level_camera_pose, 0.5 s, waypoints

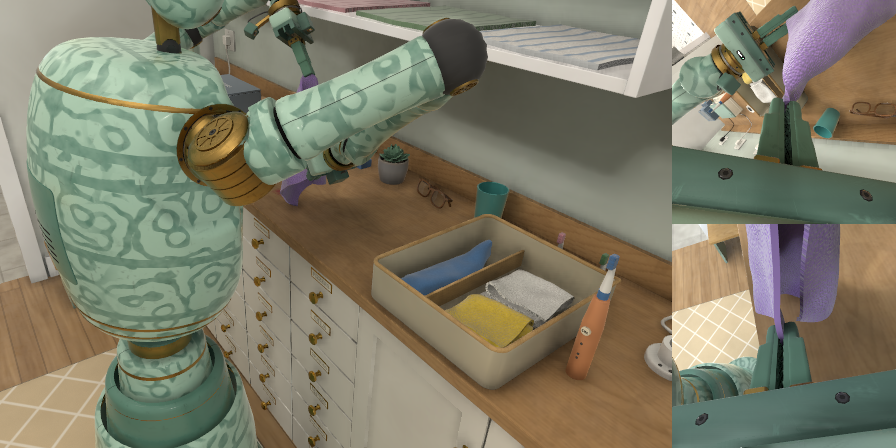R -33 458 1022, -39 64 67, 86 -1 52, 3. L -52 265 1128, 38 76 -53, 33 42 84, 2. Base. Camera 600, 2 49 87, 100 -3 0
R492614506461564567586499552003 L487566532538576447533542584002 B500500500

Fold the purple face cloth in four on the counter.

R496610500465573559585498553003 L486566532535580451501552585003
